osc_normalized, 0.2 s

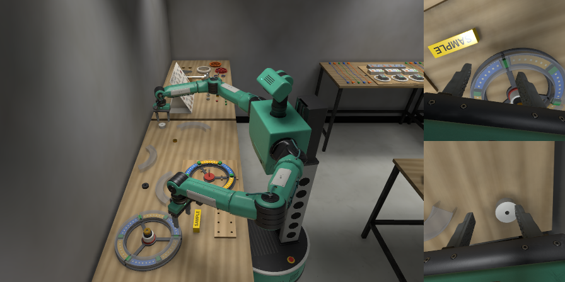R 637 -595 81, -1 0 -100, 97 -24 -1, 65. L 578 336 128, 0 0 -100, 66 75 0, 73. Base. Camera 577 1145 1104, -13 -80 -58, -99 17 -1

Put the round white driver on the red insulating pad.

[0.063, -0.125, -0.079, 0.000, 0.000, 0.000, -0.19, 0.002, -0.002, 0.000, 0.000, 0.000, 0.000, -0.33, 0.000, 0.000, 0.000]
